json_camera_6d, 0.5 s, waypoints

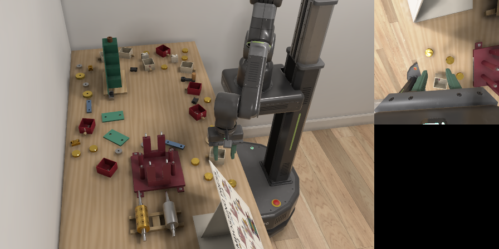R 127 106 1354, 3 73 68, -100 8 -4, 46. Base. Camera 1097, 2 -74 -67
{"arm": {"position": [0.127, 0.106, 1.354], "rotation": [0.080, 0.676, -0.733, -0.996, 0.077, -0.038], "gripper": 0.046}, "base": [0.000, 0.000, 0.000]}

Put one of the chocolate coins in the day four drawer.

{"arm": {"position": [0.157, 0.180, 1.372], "rotation": [0.179, 0.663, -0.727, -0.984, 0.109, -0.143], "gripper": 0.046}, "base": [0.000, 0.000, 0.000]}
